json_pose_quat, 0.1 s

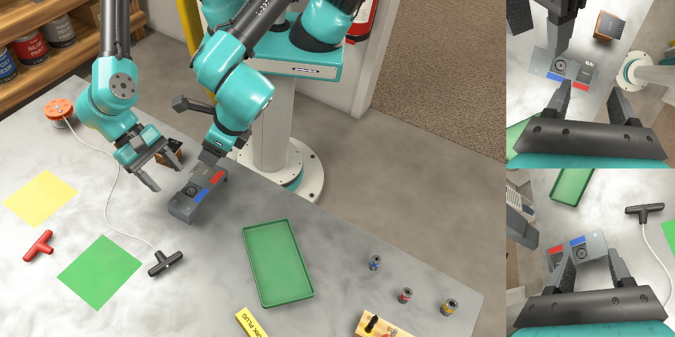R 782 -123 92, 26 66 -70, 85 -50 -15, 54. L 710 -33 124, -11 -41 -91, -99 16 5, 60. Camera 1279 156 765, -63 -12 -77, -18 98 0
{"right": {"position": [0.782, -0.123, 0.092], "rotation": [0.249, -0.814, -0.434, -0.294], "gripper": 0.054}, "left": {"position": [0.710, -0.033, 0.124], "rotation": [0.179, 0.637, -0.740, 0.120], "gripper": 0.060}}

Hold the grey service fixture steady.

{"right": {"position": [0.794, -0.115, 0.090], "rotation": [0.266, -0.783, -0.470, -0.309]}, "left": {"position": [0.714, -0.056, 0.102], "rotation": [0.188, 0.576, -0.786, 0.125]}}
